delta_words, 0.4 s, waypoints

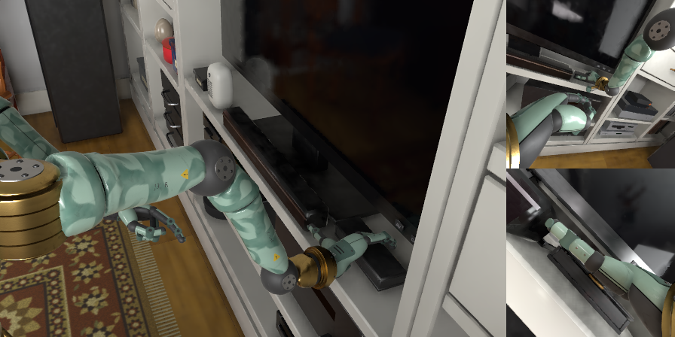R 200 602 617, 57 76 31, 67 -65 35, 59, tips 103 18 36, 18 90 104, 3 90 105. L -165 537 580, 37 37 -85, -90 -10 -43, 0, tips 28 -65 80, 24 -93 101, 4 -34 54. Camera 603, 0 55 84, 100 0 0

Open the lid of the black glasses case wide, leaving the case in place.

R left 38 up 2 near 14 tipnear 2 tipleft 4 close 5t500500500i500489503 L right 0t500500500i500500500m500500501
